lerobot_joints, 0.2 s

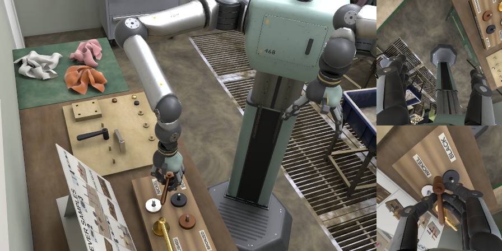R joints 92 45 -108 97 -72 0 43, 526 -266 145, -1 2 -100, -15 99 2, 6, tips 0 -12 145, 23 18 147, 0 12 147, -23 13 147. L joints 128 33 -96 125 -83 35 -87, 395 116 427, 0 0 -100, 0 -100 0, 126, tips 0 76 145, 23 -74 147, 0 -74 147, -23 -74 147. Torso joints 881. Base. Camera 1307 -10 1160, -71 -18 -68, -31 95 6
{"right_j1.pos": 91.5, "right_j2.pos": 45.5, "right_j3.pos": -108.5, "right_j4.pos": 97.4, "right_j5.pos": -72.0, "right_j6.pos": -0.3, "right_j7.pos": 42.8, "right_grip.pos": 5, "right_thumb_x.pos": 0.0, "right_thumb_y.pos": -11.5, "right_thumb_z.pos": 144.7, "right_index_x.pos": 23.0, "right_index_y.pos": 17.6, "right_index_z.pos": 146.9, "right_middle_x.pos": 0.0, "right_middle_y.pos": 12.1, "right_middle_z.pos": 146.6, "right_ring_x.pos": -23.0, "right_ring_y.pos": 12.9, "right_ring_z.pos": 146.5, "left_j1.pos": 128.3, "left_j2.pos": 33.1, "left_j3.pos": -96.1, "left_j4.pos": 125.4, "left_j5.pos": -83.5, "left_j6.pos": 34.7, "left_j7.pos": -87.4, "left_grip.pos": 100, "left_thumb_x.pos": 0.0, "left_thumb_y.pos": 75.7, "left_thumb_z.pos": 144.9, "left_index_x.pos": 23.0, "left_index_y.pos": -74.1, "left_index_z.pos": 146.5, "left_middle_x.pos": 0.0, "left_middle_y.pos": -74.1, "left_middle_z.pos": 146.5, "left_ring_x.pos": -23.0, "left_ring_y.pos": -74.1, "left_ring_z.pos": 146.5, "t1.pos": 881.1, "forward.pos": 0.0, "left.pos": 0.0, "turn_left.pos": 0.0}

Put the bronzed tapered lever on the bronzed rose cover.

{"right_j1.pos": 91.8, "right_j2.pos": 36.6, "right_j3.pos": -108.3, "right_j4.pos": 91.2, "right_j5.pos": -72.0, "right_j6.pos": 1.1, "right_j7.pos": 32.8, "right_grip.pos": 0, "right_thumb_x.pos": 0.0, "right_thumb_y.pos": 10.7, "right_thumb_z.pos": 132.8, "right_index_x.pos": 23.0, "right_index_y.pos": 5.7, "right_index_z.pos": 142.8, "right_middle_x.pos": 0.0, "right_middle_y.pos": 0.2, "right_middle_z.pos": 141.9, "right_ring_x.pos": -23.0, "right_ring_y.pos": -0.1, "right_ring_z.pos": 141.4, "left_j1.pos": 128.4, "left_j2.pos": 33.2, "left_j3.pos": -96.0, "left_j4.pos": 125.6, "left_j5.pos": -83.4, "left_j6.pos": 34.7, "left_j7.pos": -87.3, "left_grip.pos": 100, "left_thumb_x.pos": 0.0, "left_thumb_y.pos": 75.7, "left_thumb_z.pos": 144.9, "left_index_x.pos": 23.0, "left_index_y.pos": -74.1, "left_index_z.pos": 146.5, "left_middle_x.pos": 0.0, "left_middle_y.pos": -74.1, "left_middle_z.pos": 146.5, "left_ring_x.pos": -23.0, "left_ring_y.pos": -74.1, "left_ring_z.pos": 146.5, "t1.pos": 881.2, "forward.pos": -0.1, "left.pos": 0.0, "turn_left.pos": 0.0}
